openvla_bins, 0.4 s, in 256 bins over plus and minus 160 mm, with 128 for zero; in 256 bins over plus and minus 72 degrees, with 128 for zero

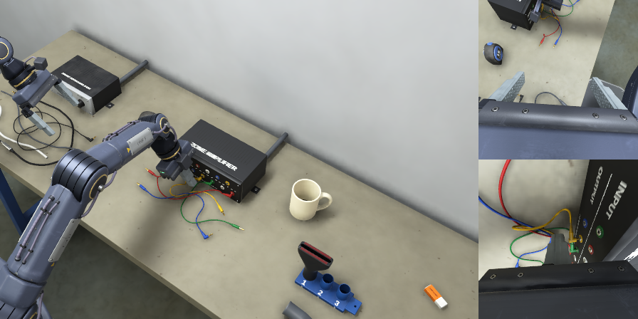R -138 64 1513, 40 66 63, 51 -73 45, 0. L -473 -116 1390, 55 68 49, -32 71 -62, 110. Camera 1233, 3 -65 -76

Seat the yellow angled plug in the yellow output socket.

134 123 133 128 128 128 0 128 128 128 128 128 128 255
